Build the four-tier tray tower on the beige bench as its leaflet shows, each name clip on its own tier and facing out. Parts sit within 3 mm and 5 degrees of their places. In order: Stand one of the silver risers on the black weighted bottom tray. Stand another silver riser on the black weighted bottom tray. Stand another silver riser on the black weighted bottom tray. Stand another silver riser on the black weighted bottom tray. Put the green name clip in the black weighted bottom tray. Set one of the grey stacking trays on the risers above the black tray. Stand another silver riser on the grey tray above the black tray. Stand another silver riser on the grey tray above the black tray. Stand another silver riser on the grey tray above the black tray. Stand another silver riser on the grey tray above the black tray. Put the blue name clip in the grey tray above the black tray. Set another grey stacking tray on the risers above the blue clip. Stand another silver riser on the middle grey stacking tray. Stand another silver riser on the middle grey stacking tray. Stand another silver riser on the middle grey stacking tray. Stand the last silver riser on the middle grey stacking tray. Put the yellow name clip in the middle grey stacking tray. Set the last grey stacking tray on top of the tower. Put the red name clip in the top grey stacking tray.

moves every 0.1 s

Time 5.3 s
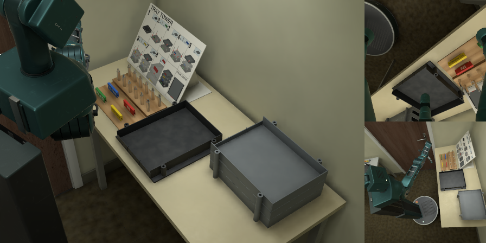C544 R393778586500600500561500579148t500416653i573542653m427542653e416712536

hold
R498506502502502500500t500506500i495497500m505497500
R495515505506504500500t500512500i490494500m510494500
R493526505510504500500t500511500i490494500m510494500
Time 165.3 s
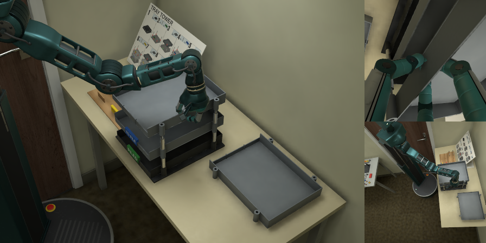C544 R504783555480593530447464577000t500489653i505503651m494503651e441736549

hold
R499499500
R499500500
R499501500
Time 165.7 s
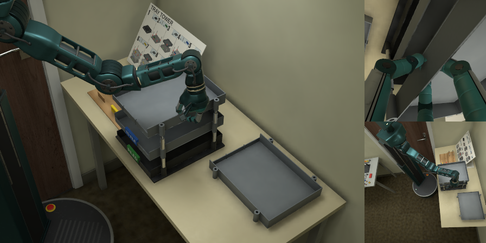C544 R504784555480593530447464577000t500489653i505503651m494503651e441737549

R499501500
R500501500
R500501499
R499500499
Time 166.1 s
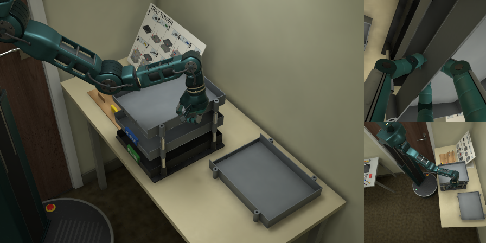C544 R504785555480593530447464577000t500489653i505503651m494503651e441737549

hold
R499498500
hold
hold
R500500500
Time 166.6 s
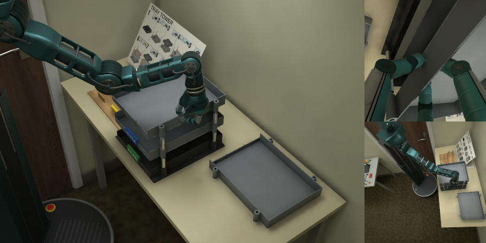C544 R504785555480593530447464577000t500489653i505503651m494503651e441737549

R500502500
R499503500
R499503499
R499502499
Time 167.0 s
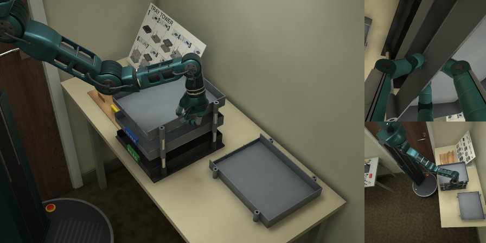C544 R504787555480593530447464577000t500489653i505503651m494503651e441737549

R499501500
hold
hold
R499500500500500500500t500532477i466480466
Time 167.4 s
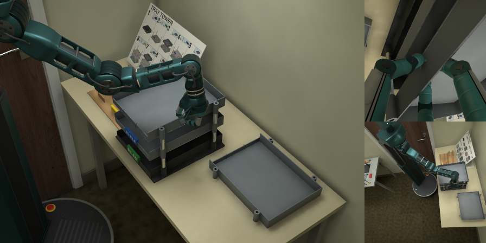C544 R504788555480593530447464577000t500489653i505503651m494503651e441737549

Rt500523484i475486477m525486477
Rt500505495i495497494m504497494
R500500499t500491500i511507501m489507501
Rt500489501i514508502m486508502
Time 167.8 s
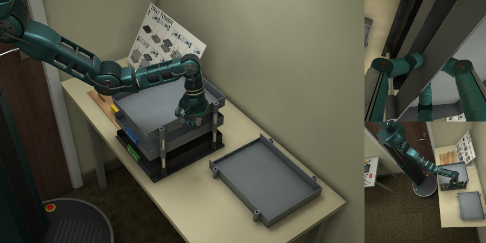C544 R504788555481594529447465577004t500487651i508504650m492504650e440738549

Rt500489501i515509502m485508502
Rt500495501i508505501m492504501
Rt500499500i502501500m498501500
Rt500501500i499499500m501499500
hold
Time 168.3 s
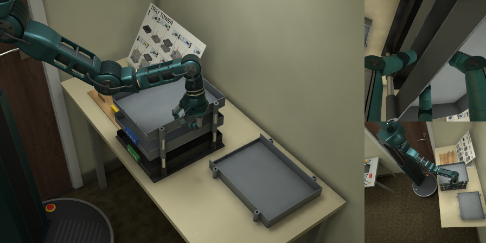C544 R504788555480593530447464577029t500477652i520511652m480511652e441737549

Rt500501500
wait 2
R500490500
R499478501500499500500
R498467506498496499500
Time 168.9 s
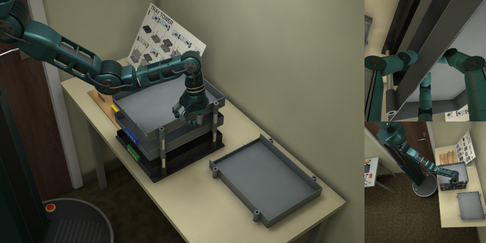C544 R504783555480593530447464577028t500478652i519511652m481511652e441737549

R494463513496491498500
R486469527494483497500
R478479541492477496500
R474488548492477497500
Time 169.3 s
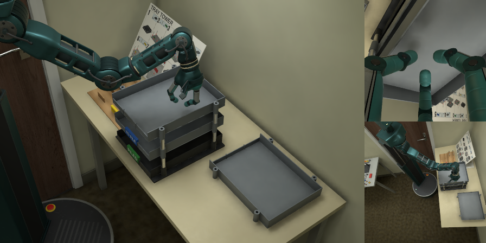C544 R498770565480597516428474565028t500478652i519511652m481511652e438739558

R473494549493479498500
R473498548495480499500
R473501548496481499500
R472502547496482498500
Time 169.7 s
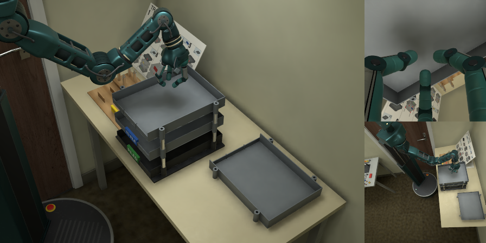C544 R486769586481598501411482542028t500478652i519511652m481511652e430744571

R471502548496483498500
R471502548496483498500
R471504547497483498500
R472505545497484498500
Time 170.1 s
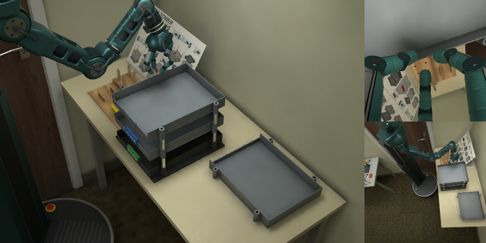C544 R473770607486598490402487517028t500478652i519511652m481511652e420746582

R474504541498485498500
R479504531498488499500
R486503521499492499500
R493501511
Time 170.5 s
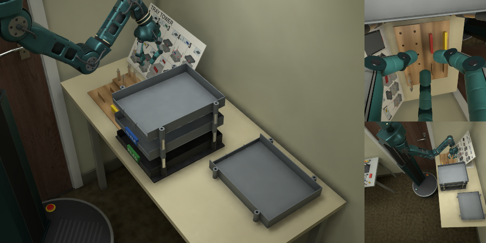C544 R464772621491598485400490500028t500478652i519511652m481511652e413747588

hold
hold
hold
hold
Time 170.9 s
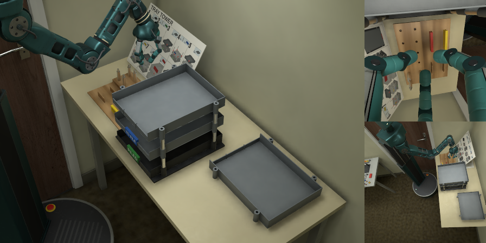C544 R463772622491598485400490499028t500478652i519511652m481511652e413747589

R500500500
R500500500500499500500
hold
R501500499
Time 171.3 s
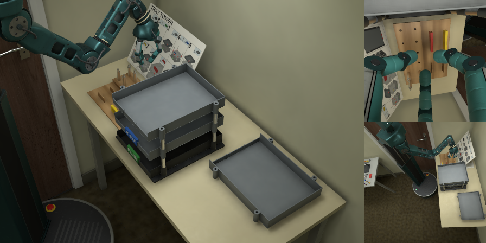C544 R463772622491598485400490498028t500478652i519511652m481511652e413747589

hold
R500500500
R500501500
R500504500e500504500
R500511500e500511500
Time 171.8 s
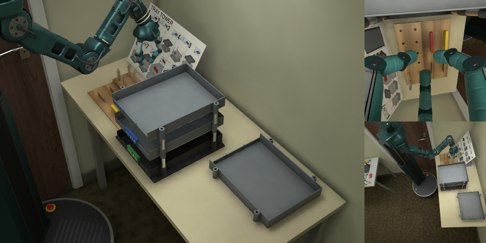C544 R464773622491598485400490499028t500478652i519511652m481511652e413748588

R500519500e500518500
R500524500e499522499
R500525500e499522499
R500521500e500520500
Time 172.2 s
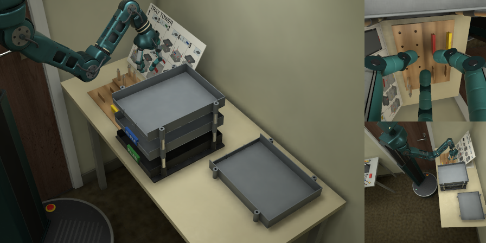C544 R464783622491598485400490499028t500478652i519511652m481511652e412756588

R500519500e500519500
R500518500e500519500
R500518500e500519501
R500519500e501519501
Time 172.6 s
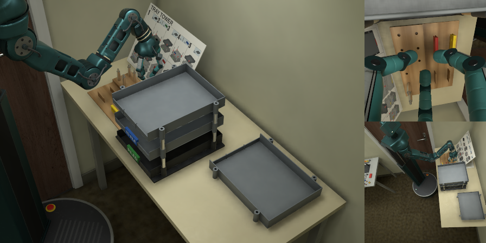C544 R464791622491598485400490499028t500478652i519511652m481511652e412765588

R500518500e501519501
R500513500e502517502
R500505500e502509502
hold
